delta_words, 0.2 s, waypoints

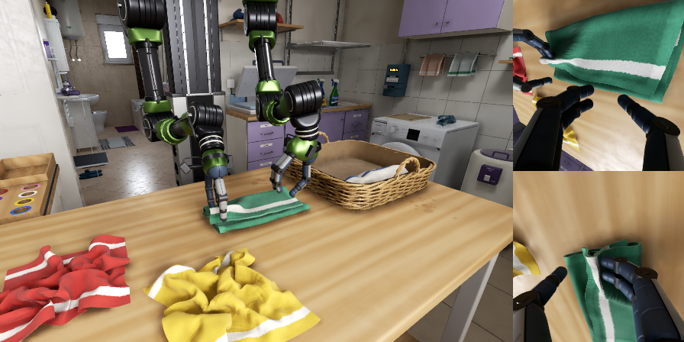R -100 337 610, 3 100 -8, -37 8 92, 50, tips 0 -55 146, 12 12 147, -12 12 147. L 73 298 645, -44 88 -18, 81 48 33, 34, tips 0 37 146, 12 -15 147, -12 -14 147. Base. Camera 1263, 0 36 93, 100 0 0

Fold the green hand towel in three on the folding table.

R left 1 up 7 close 1t500500500i500500500m500500500 L right 0 open 1t500500500i500500500m500500500 B500500500
